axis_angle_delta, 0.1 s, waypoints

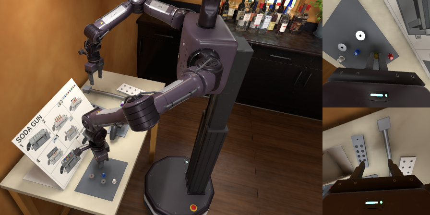R 565 -201 1016, 0 0 -100, -45 -89 0, 68. L 484 273 881, 0 0 -100, 49 -87 0, 12. Base. Camera 314 929 1812, -9 -75 -66, -100 5 9

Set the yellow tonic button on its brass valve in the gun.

right position: 0.0 -0.1 0.0; rotation: 0.01 -0.73 -0.68 0.2
left position: 0.0 -0.1 3.4; rotation: 0.20 0.84 -0.50 0.4; gripper: 0.0
base: 0.0 0.0 0.0
